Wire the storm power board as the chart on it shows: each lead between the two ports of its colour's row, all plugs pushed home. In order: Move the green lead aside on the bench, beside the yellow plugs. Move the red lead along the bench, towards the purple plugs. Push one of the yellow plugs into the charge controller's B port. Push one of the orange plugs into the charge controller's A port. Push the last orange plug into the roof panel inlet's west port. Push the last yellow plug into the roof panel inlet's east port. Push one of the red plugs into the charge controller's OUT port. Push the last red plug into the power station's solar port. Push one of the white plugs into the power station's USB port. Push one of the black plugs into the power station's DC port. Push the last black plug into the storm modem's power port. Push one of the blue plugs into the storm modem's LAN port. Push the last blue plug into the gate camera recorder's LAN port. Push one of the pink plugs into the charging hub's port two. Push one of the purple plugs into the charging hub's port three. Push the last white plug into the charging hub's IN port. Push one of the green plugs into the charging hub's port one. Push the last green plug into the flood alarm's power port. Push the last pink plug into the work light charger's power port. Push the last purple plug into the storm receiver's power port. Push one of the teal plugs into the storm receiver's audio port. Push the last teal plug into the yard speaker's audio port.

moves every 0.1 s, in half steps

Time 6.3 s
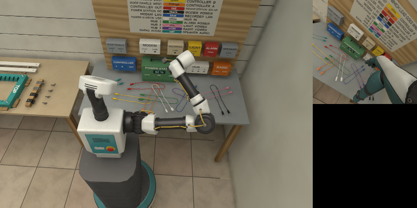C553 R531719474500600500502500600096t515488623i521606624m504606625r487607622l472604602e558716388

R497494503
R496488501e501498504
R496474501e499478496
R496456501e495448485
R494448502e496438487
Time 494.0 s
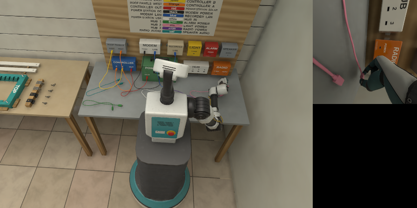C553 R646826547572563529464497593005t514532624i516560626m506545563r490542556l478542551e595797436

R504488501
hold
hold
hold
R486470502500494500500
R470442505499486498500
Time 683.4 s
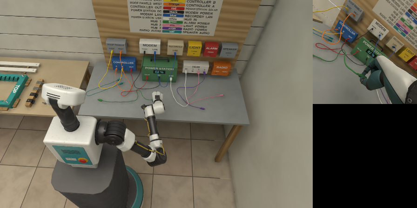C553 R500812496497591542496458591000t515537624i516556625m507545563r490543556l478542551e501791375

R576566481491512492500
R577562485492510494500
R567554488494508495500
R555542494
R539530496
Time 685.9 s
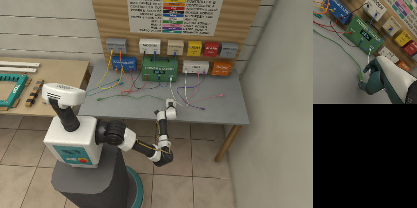C553 R524825492503593537501463593017t515524624i515568625m507544568r490541561l478540555e509783373

R498454501m500501503r500499505l501498503
R498454501m500500502r500500502
R496456501m500500502r500500501l500500502
R498468499m500499503
Rl500501501
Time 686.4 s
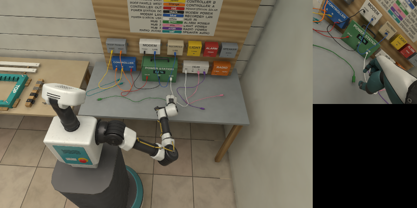C553 R524815492503593537501463593016t515525624i515568625m507544573r490540566l479538559e515776372

Rl500501501
hold
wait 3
R499496502
R501496504
hold
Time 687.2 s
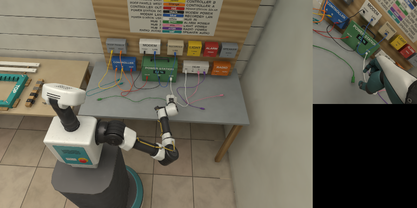C553 R524815493503593537501463593016t515525624i515568625m507543574r490540566l478539560e515776372

hold
hold
R478478505500492492500t500504500i499497500
R455460512500482485500
R431458519500468479500i500496500
R415472524501460475500t500503500i500496500
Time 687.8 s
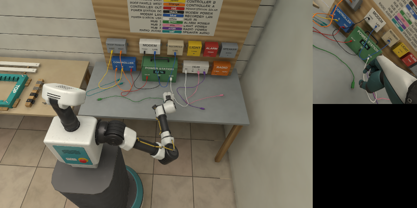C553 R517810495507592537488464592011t515528624i515566625m507543574r490540566l478539560e515777374

R406480527501454470500t500503500i500496500
R404482528501452470500t500503500i500496500
R411484523502452474500t500503500i501496500
R420484520504456478500t500503500i501496500
R438488515502464480500t500503500i501496500
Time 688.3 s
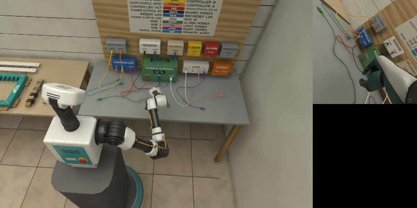C553 R497806501512590543449469580004t515532624i516560625m507543574r490540566l478539560e502789385

R452488513502472485500t500498500i500496500
R471492507501484491500i500496500
R486494502i500496500
R498498499500498500500i501495500
hold
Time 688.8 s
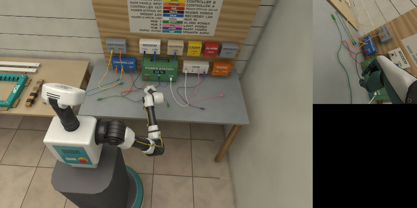C553 R489804503513588546434473570003t515531624i516554626m507543574r490540566l478539560e498792390

Rt500506499i500496498m500500499l501500499
R498496499t500504501i500498500m499500500l501500500
Rt500504500
Rt500503501
Rt500505500 B500505500
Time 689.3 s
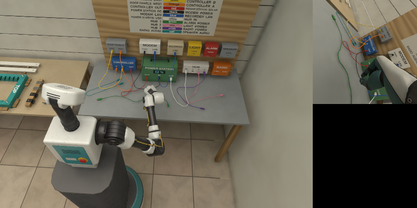C553 R489804503513588546433473570000t515535624i517550625m506543574r490540566l479539559e498792390

Rt500505500 B500517500
Rt500506499 B500532500
Ri500497499 B500546500
Rt500505498i500496498m501500497r500500498l500500498 B500556500
Rr500500497l500500497 B500561500
